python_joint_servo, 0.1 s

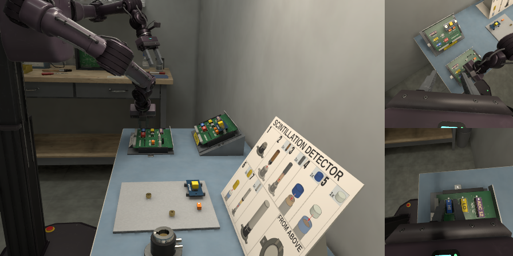R joints 64 15 -103 83 -37 -8 -122, 414 125 860, 1 53 -85, 100 0 1, 20. L joints 95 75 -86 126 -67 0 -78, 469 211 1139, 38 -33 -87, -65 -76 0, 60. Torso joints 845. Base. Camera 439 -1279 1321, 14 94 -32, 99 -13 4
right.servo_j([1.109, 0.256, -1.797, 1.443, -0.642, -0.146, -2.131])
right.gripper.move(0.020)
left.servo_j([1.650, 1.315, -1.499, 2.208, -1.163, -0.001, -1.366])
left.gripper.move(0.060)
torso.move(0.845)
base.move(0.000, 0.000, 0.000)

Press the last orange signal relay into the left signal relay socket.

right.servo_j([1.134, 0.294, -1.769, 1.521, -0.675, -0.182, -2.069])
left.servo_j([1.651, 1.315, -1.499, 2.209, -1.163, -0.002, -1.365])
